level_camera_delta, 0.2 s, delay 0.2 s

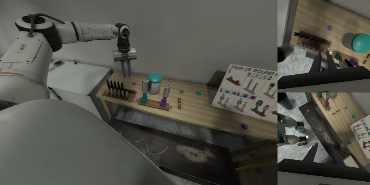R 437 249 52, -16 96 24, 84 0 55, 51. L -80 383 536, 1 100 0, 98 0 22, 21. Base. Head 38 46. Camera 577, 0 72 70, 100 0 0

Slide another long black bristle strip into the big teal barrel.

R500500500 L446564530501553501500 B500500500 E499500
